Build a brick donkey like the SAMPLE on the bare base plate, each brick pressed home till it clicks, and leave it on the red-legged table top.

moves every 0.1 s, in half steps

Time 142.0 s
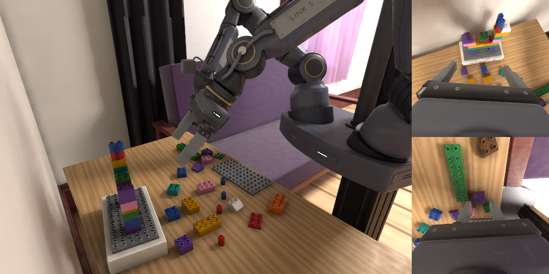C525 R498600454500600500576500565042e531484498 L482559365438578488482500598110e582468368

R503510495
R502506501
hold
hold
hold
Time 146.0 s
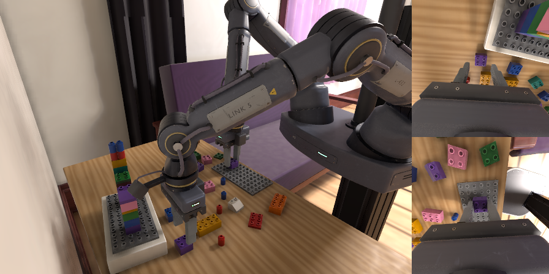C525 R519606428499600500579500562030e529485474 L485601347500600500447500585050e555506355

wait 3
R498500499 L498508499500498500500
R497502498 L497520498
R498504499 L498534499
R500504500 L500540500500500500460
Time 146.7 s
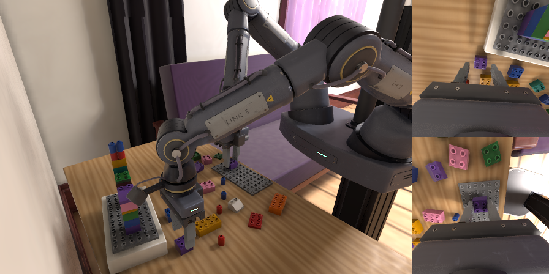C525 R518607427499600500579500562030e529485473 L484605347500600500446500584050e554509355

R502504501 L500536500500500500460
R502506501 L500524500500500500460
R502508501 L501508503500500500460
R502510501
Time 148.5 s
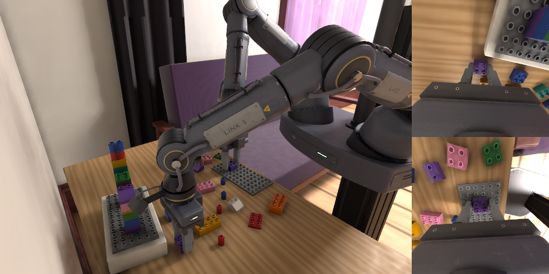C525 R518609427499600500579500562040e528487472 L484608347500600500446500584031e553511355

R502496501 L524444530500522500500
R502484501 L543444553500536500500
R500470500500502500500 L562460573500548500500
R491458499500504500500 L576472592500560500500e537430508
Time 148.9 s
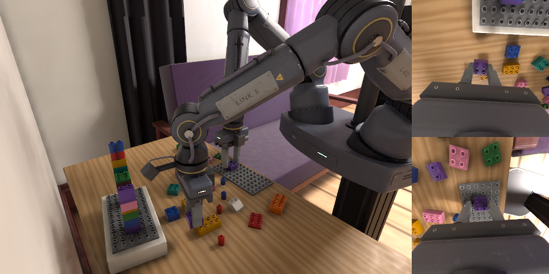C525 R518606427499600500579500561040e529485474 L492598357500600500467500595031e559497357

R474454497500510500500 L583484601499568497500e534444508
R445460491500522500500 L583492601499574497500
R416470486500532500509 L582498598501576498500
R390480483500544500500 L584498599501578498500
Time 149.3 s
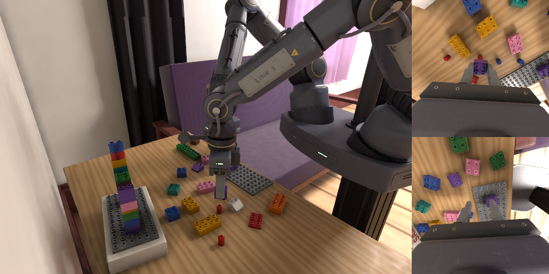C525 R507598425499600500587500549040e529484477 L509596378500600500519500598031e566486359

R378490483500552500500 L584500599501576498500
R383498483500550500500 L584504599500570500500
R396504484499542502500 L582512598500564500500
R426516487499528502500 L569520584500550500500
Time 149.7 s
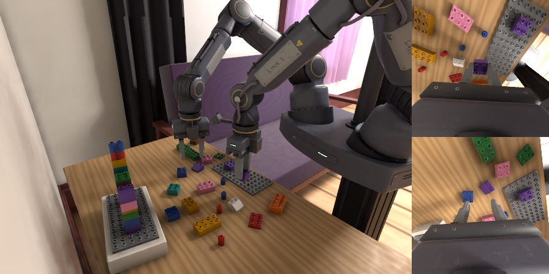C525 R483597422500600500598500518049e523493472 L525597398500600499565501576031e568481366

R456524493499516502500 L554528566501538498500
R479522497 L534534541501524498500
R494512499499502502500 L520536521500514500500
R500506500 L508528507
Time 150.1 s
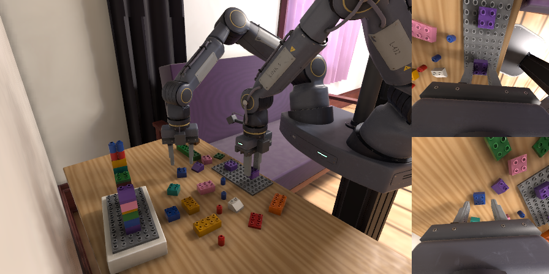C525 R477601421500600500599500510049e520499470 L533604408501600499579500562031e564483372

L503514502
L500504500
R503498499
hold
L503500499
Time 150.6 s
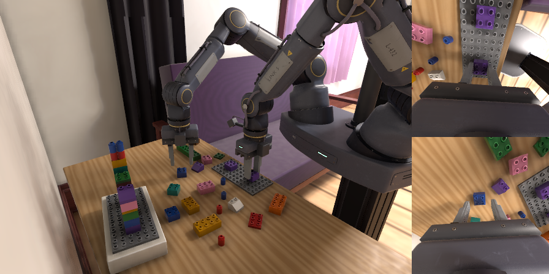C525 R477602420500600500599500510049e520499470 L533606408500600499579500562031e563484373

hold
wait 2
R500508500500502500500 L502502501
R498518499 L503504499
R499532497 L501506498
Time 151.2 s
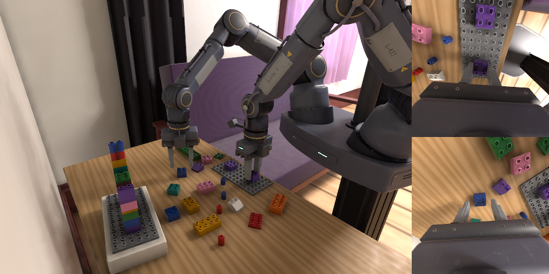C525 R477604420500600500600500509049e520500469 L533607408500600499579500562031e562484373

R501538498 L501508498
R500534500 L502510501
R502522501500500500460 L502510501
R501508498500500500460 L502516501
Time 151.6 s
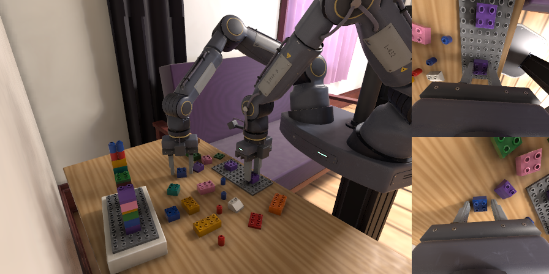C525 R477611420500600500600500509049e518504468 L533607408500600499579500561031e562485373

R501504498500500500460 L502522501
R500500500500500500460 L502524501
R502498501500500500468 L503518499
hold
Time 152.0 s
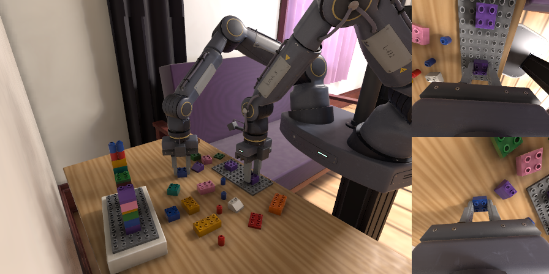C525 R477611420500600500600500509030e518505467 L533609408500600499579500561031e561486374

R500498500
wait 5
L503510499500500500510
L503502499
L503500499
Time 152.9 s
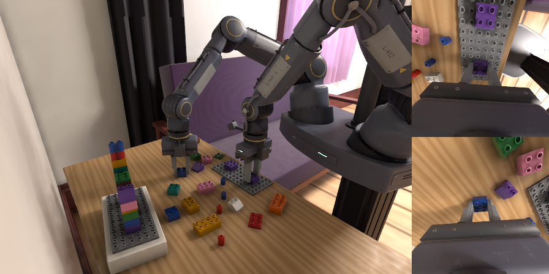C525 R476611420500600500600500509030e518505467 L533609408500600499579500561031e561486374

hold
hold
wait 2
L502496501
L502484501
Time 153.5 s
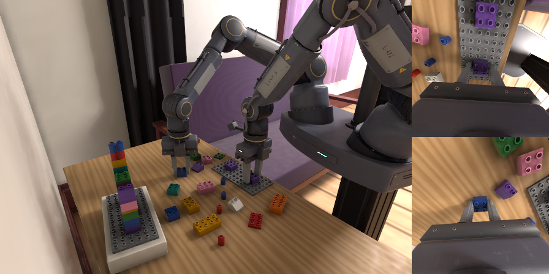C525 R477611420500600500600500509030e518505468 L533609408500600499579500562041e561486374

L500468500
L492452493500494500500
L478446485500484500500
L451452469500468500500
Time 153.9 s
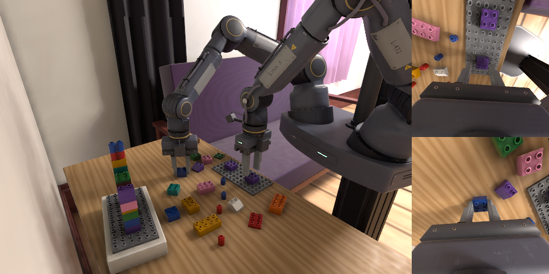C525 R477611420500600500600500509030e518505468 L531600407500600499576500565041e566481371

L424466451500452500509
L406482439500436500500
R503498499 L394490432500424500500e473536482
R503484499 L396496435500420500500
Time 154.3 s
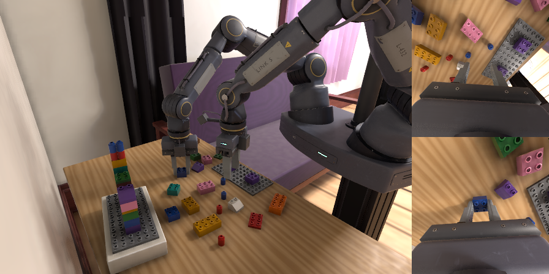C525 R477611420500600500600500509030e518505467 L513595395501600500542500591050e564485367

R504466500500498500500 L397500434500418500500
R519448504500490500500 L395502434499416502500
R540438507500482500500 L393502433499418502500
R572444512500470500500e528442535 L402506438499432502500
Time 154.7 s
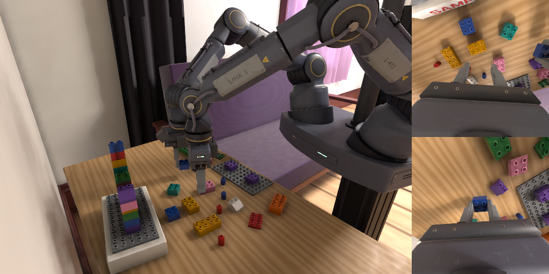C525 R480602421500600500599500516030e521497470 L491596381501600500484500599050e556496367

R601454517500460500500e534438538 L410512443499444502500
R624474521500452500500e536442534 L435522460498462503500
R630490520500450500500 L459526474498476503500
R621504519501456498500 L482522487
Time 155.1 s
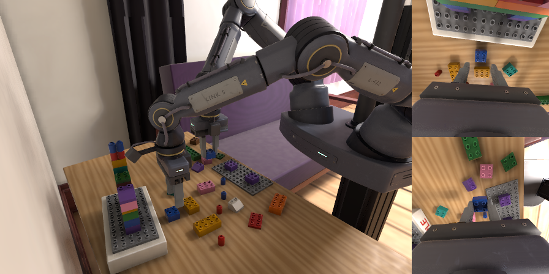C525 R503596425499600500589501546030e529484478 L477600372501600500455501589050e549510369

R602512515501466498500 L494514494
R568524510501480498500 L500506500
R538530506500490500500
R515526502500496500500
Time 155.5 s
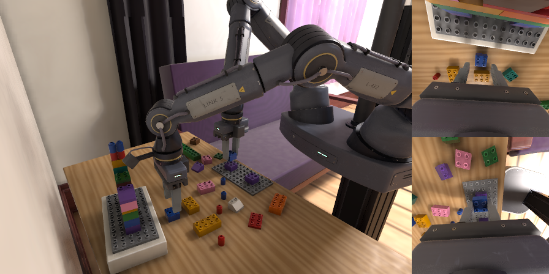C525 R518600427500600500580500561030e531482476 L476602372500600500454501589050e548512369

R504514500
R502506501
hold
hold
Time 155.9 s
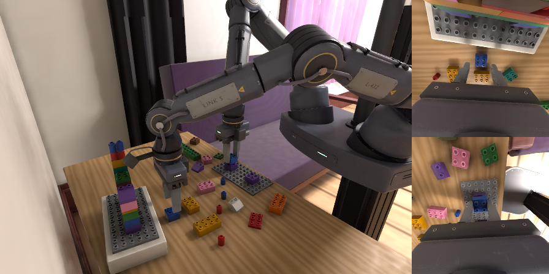C525 R519602427500600500579500561030e530483475 L476602372500600499454501589050e548512369

hold
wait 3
R503500499 L500508500
R504502498500498500500 L497518498
R503506499 L497534498
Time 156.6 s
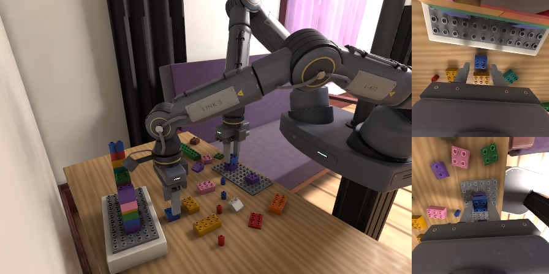C525 R519603427500600500579500561030e530483475 L475604371500600499454501589050e547514369

R501508498 L498540499502500501500
R502510501 L502534501
R502510501 L502518501500500500460
R502514501 L502508501500500500460
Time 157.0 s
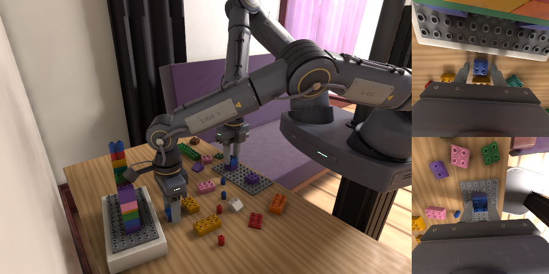C525 R519604427500600500579500562030e530484474 L475611371500600500454500589050e546518369

R502520501 L502504501500500500460
R502518501
R502518501
L501500498500500500466
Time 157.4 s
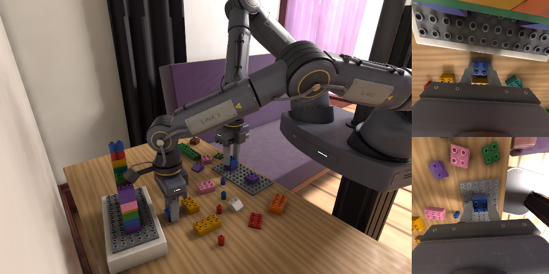C525 R519605427500600500579500562030e529484474 L475611372500600500454500589031e546519369

hold
hold
L502500501
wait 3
R502510501500500500510
R502502501
R502500501
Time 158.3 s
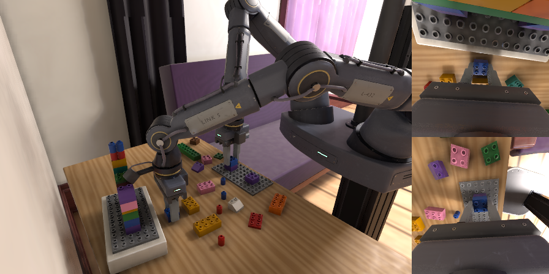C525 R519605427500600500579500562038e529484474 L475611371500600500454500589031e546519369

hold
hold
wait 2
R502496501 L503498499
R502486501 L503484499500502500500
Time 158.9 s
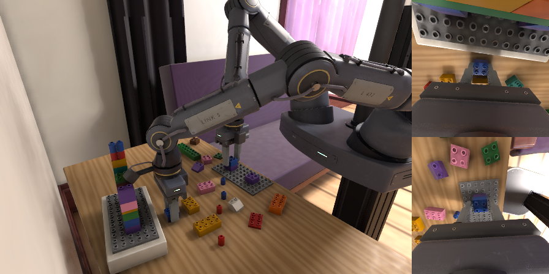C525 R519605427500600500579500562040e529484474 L475611371500600500454500589031e546519369

R502472501 L506466501500504500500
R497460505 L514442508500514500500
R488454514 L528428519500526500500
R465464528 L553432533500542500500
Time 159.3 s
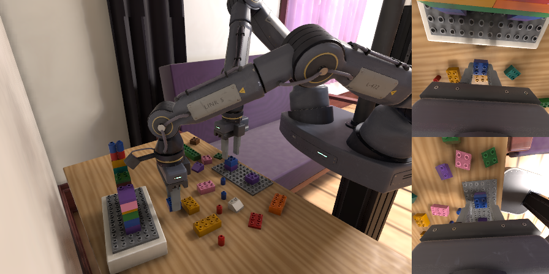C525 R517597428500600500579500562040e532480479 L477601373500600500463500593031e549510369

R443478546500502500509 L579448548500552500500
R422490563 L601466561500566500500e551414483
R411498573 L612482567500576500500
R404502578 L618496568501582498500
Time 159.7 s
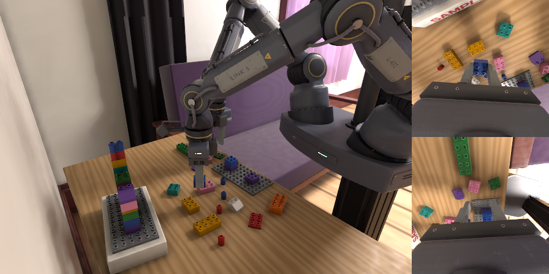C525 R502595440500600500579500561049e531482489 L496593385499600500507500600031e559491366

R404506578 L618502571499584497500
R413510570 L620508572499582497500
R427516559 L620510572501576498500
R449522540 L609514563501562498500
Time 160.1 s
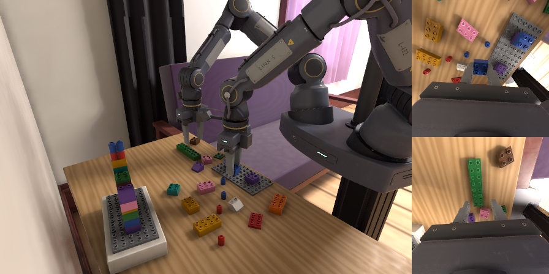C525 R484597454500600500579500561049e527488497 L520595400500600500561500579031e567482367

R470526524 L591520550501546498500
R487522511 L562530533500530500500
R498514503500502500500 L532534516500516500500
L514526508
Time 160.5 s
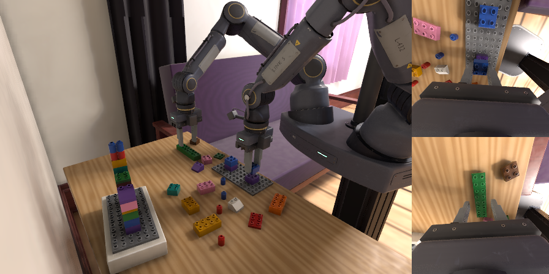C525 R480601458500600500579500561049e524492498 L533600407500600500579500562031e566481371

L506514501
L503504499
L501502498
hold
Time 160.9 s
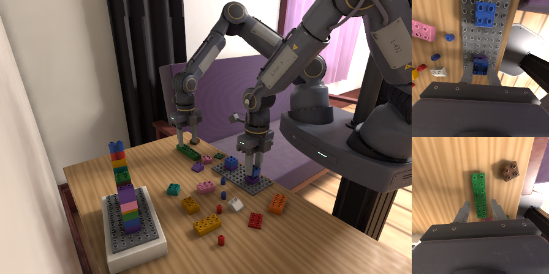C525 R480602458500600500580500560049e524492498 L534602408500600500579500562031e565482372

R501500498
hold
hold
hold
R503506499 L502500501
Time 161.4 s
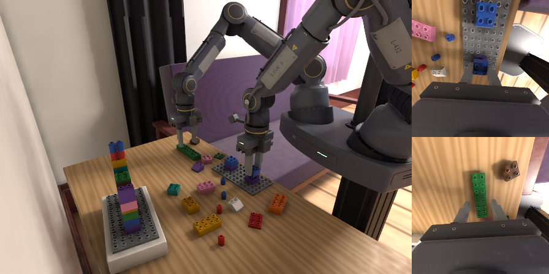C525 R479602458500600500580500560049e524493498 L534602408500600500579500562031e565482372

R500518500 L500502500
R500532500 L500504500
R500538500 L500508500
R503532499 L503510499
